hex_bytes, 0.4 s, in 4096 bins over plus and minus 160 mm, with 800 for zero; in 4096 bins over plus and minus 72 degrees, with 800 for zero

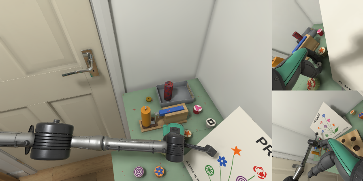R -26 450 -41, -31 -10 94, 91 26 33, 96, tips 15 -12 123, 21 106 124, 4 106 125, -13 107 122, -28 104 102. L 109 673 294, 0 100 1, -21 1 -98, 14, tips 16 -34 123, 24 -63 125, 6 -63 124, -9 -41 57, -21 -40 52. Base. Camera 691, -6 76 65, 100 7 0

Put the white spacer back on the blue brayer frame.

8008008008008008000008008008008008008008008008008008008008008008007D97F0647800800800FFF8008008008008008008008008008008008007FB7F37F3800800800
